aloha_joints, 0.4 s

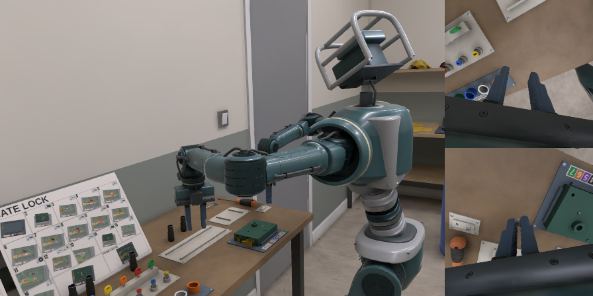R joints 86 24 -97 107 83 -82 -128, 393 -38 88, 1 1 -100, -53 85 1, 8. L joints 102 78 -104 110 92 -86 -8, 399 387 147, 1 -1 -100, -64 -77 0, 30. Torso joints 439. Base. Camera -288 1181 595, 58 -79 -21, -81 -58 -5
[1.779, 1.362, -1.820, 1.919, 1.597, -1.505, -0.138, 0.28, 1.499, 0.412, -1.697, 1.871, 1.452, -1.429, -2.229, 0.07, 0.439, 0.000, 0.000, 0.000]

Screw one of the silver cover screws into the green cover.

[1.779, 1.361, -1.820, 1.919, 1.598, -1.505, -0.137, 0.28, 1.482, 0.194, -1.717, 1.870, 1.428, -1.427, -2.648, 0.06, 0.439, 0.000, 0.000, 0.000]
